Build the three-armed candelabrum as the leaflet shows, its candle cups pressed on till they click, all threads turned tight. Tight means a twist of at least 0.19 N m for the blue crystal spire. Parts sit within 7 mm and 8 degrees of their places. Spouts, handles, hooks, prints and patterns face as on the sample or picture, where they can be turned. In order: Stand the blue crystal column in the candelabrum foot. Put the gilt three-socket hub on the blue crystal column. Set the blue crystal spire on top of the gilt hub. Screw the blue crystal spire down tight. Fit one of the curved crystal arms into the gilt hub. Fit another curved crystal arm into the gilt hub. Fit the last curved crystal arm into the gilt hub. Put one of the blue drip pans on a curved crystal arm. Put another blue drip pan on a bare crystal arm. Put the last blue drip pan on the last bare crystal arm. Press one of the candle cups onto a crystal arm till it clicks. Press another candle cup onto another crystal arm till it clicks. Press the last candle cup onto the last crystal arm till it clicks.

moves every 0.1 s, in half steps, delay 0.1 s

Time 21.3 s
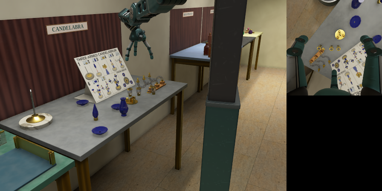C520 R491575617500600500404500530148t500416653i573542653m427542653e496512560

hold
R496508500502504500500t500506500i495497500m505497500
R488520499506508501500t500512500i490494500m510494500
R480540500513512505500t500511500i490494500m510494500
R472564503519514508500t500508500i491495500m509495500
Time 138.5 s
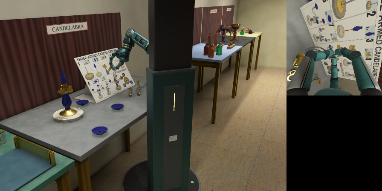C520 R446598647437574524477453585010t500490649i509505650m484510652e525563605

R446494459528448497500
R448492459530448497500
R450492457532448497500
R451494454532450499500
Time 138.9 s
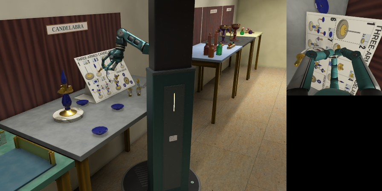C520 R435597638432571515448438559010t500490649i509505650m484510652e520563609

R453494454530450499500
R457492454532448497500
R459490452532448497500
R461490450532450499500
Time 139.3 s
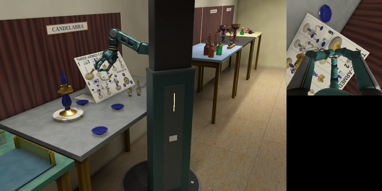C520 R426596628429570506432430521010t500490649i509505650m484510652e514563611

R465490447534450499500
R469490445534450499500
R471490445534450497500
R469488445534450497500
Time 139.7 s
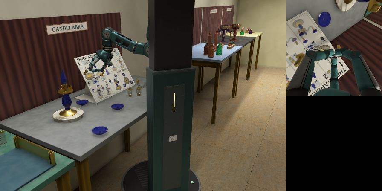C520 R418594617429571497431430479010t500490649i509505650m484510652e508563611

R469486447534450495500
R471486451530454495500
R483490467520470496500
R493496487508488499500
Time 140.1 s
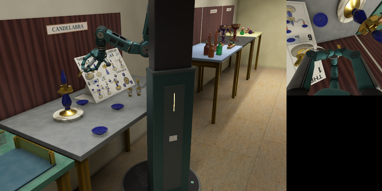C520 R412592606434574490443441443010t500490649i509505650m484510652e501562608

hold
hold
R502500502
hold
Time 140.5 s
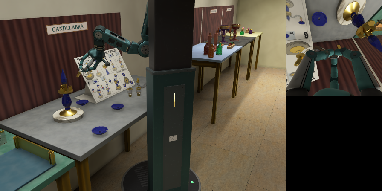C520 R412591606434575490444442441010t500490649i509505649m484510652e501562608

R493496491508490497500
R479490472520470494500
R466484457527454491500
R459482452531450487500
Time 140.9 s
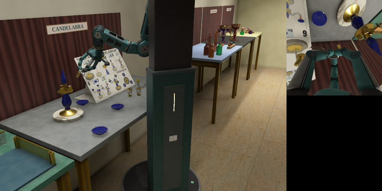C520 R410590602438577487451449429010t500490649i509505649m483510652e496560606

R457482454531450485500
R455480454528450481500
R453480454526450477500
R451480452526450475500
